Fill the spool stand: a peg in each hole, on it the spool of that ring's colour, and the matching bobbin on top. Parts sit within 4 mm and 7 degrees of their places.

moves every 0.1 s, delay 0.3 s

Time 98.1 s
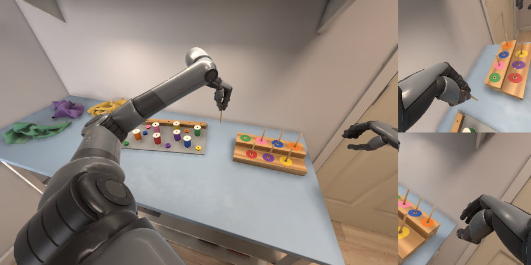C540 R632591352482586547506454588022t517527623i525566625m506566625r486567621e611584227 L531584395505600495421501439000t517461623i524449625m506448624r487460564e441572339 E541540

L534523488
L519522493
L506517498
L500511500
L499505500
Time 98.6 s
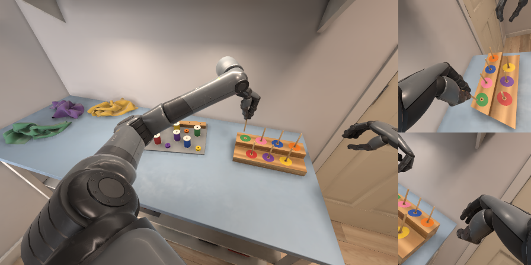C540 R632591352481586547506454588022t517527623i525566625m506566625r486567621e611584227 L554593387505600495415501447000t517461623i524449625m506448624r487460564e455577341 E541540

hold
L500500500
hold
hold
L501503500501500500500
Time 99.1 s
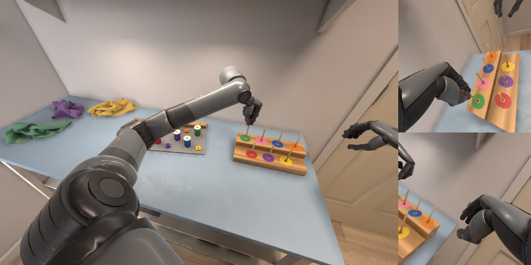C540 R632591352481586547506453588022t517527623i525566625m506566625r486567621e611584227 L555596388505600495416502447000t517461623i524449625m506448624r487460564e454579340 E541540

L501507500501500501500
L501508500501500501500
L500507501
L500505500
L500503500
hold
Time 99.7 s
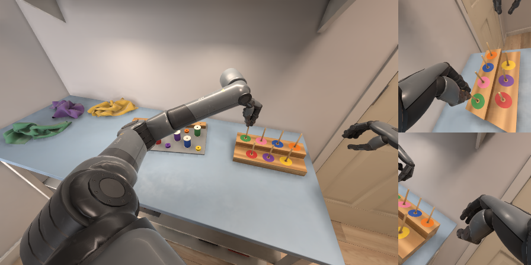C540 R632591352481586547506453588022t517527623i525566625m506566625r486567621e611584227 L555599388504600496415502447000t517461623i524449625m506448624r487460564e454580340 E541540

hold
hold
L500504500
L499508499
L499510499
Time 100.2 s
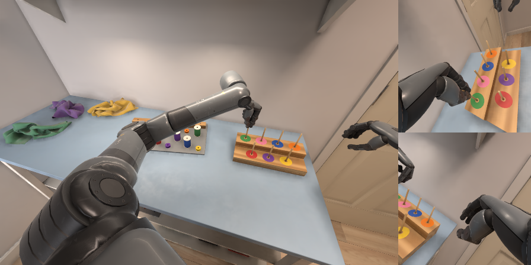C540 R632591352481586547506453588022t517527623i525566625m506566625r486567621e611584227 L555600388504600496415502447000t517461623i524449625m506448624r487460564e454580340 E541540

L500507500
L500504500
L500502500
Lt500501500i500498500m500498500
Lt500506500i501491500m500492500r500500502
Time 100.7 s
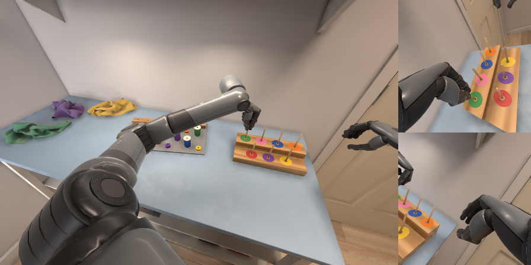C540 R632591352481586547506454588022t517527623i525566625m506566625r486567621e611584227 L555604388504600496415502447000t517461623i524449625m506448624r487460564e454581339 E541540

L500500500t500510500i501491499m500488500
Li501488501m500489500r500500502
Li501491500
Li500495500
hold
